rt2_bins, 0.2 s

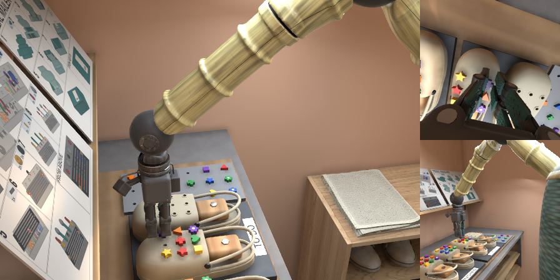R 813 -161 126, 0 1 -100, 24 -97 -1, 15. Camera 657 692 870, 4 -85 -52, -100 -5 0

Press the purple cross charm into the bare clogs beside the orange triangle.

0 128 128 129 128 128 128 255
